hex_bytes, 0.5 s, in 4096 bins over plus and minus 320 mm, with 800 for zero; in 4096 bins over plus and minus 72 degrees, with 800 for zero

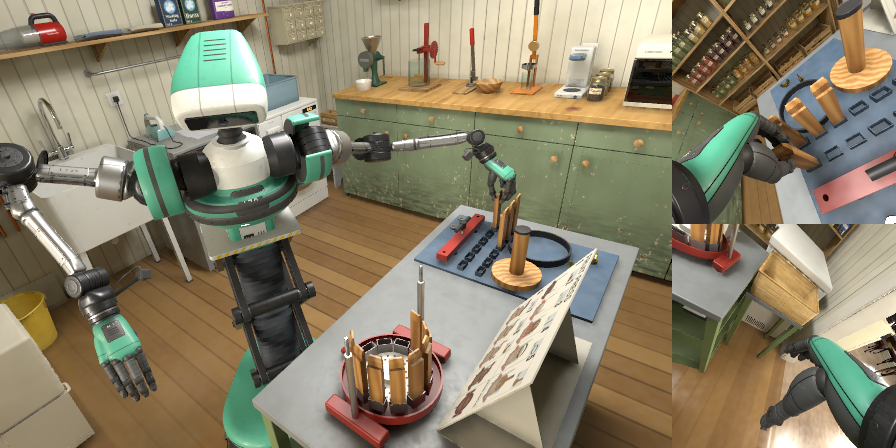R -491 672 595, 0 100 -1, 63 0 -77, 96, tips 15 -12 123, 21 105 125, 4 106 125, -12 107 122, -28 104 102. L 488 675 1232, 0 100 0, -77 0 64, 12, tips 15 -32 125, 24 -58 126, 7 -58 126, -10 -40 66, -21 -39 59. Base. Camera 808, -5 50 86, 99 10 0

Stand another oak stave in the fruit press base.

800800800800800800000800800800800800800800800800800800800800800800825802749800800800FFF8067AC7E87FA8137F47FA81F7F88017FE7DF8057FA7E4800800800
